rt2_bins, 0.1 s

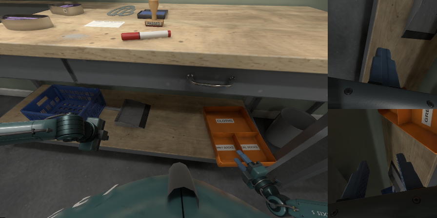R 419 -313 177, 91 30 -27, -26 -8 -96, 44. L 389 284 298, 42 0 -91, 91 -1 42, 0. Base. Head 6 46. Camera 110 8 785, 69 7 -72, 10 -100 0

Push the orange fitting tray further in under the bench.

0 125 129 118 125 137 125 239 128 128 128 128 128 128 255 128 128 128 128 128
